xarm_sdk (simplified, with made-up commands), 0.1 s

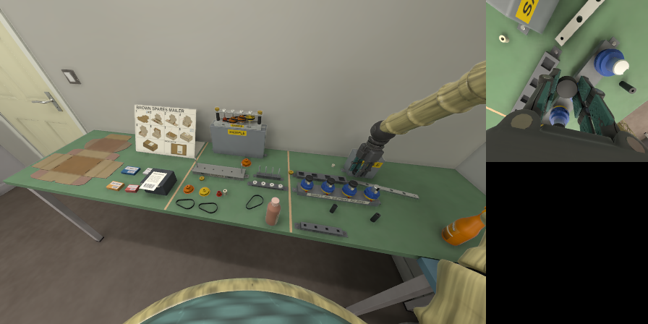R 703 -618 1007, 1 0 -100, -100 -9 -1, 34. Base. Camera 135 -6 1576, 76 -4 -65, -5 -100 0
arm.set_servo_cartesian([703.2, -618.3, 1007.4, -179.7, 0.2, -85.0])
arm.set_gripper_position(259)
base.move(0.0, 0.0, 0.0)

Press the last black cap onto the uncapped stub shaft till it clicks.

arm.set_servo_cartesian([661.2, -651.0, 1011.7, -180.0, 0.0, -85.0])
arm.set_gripper_position(0)
base.move(0.1, 0.0, 0.0)
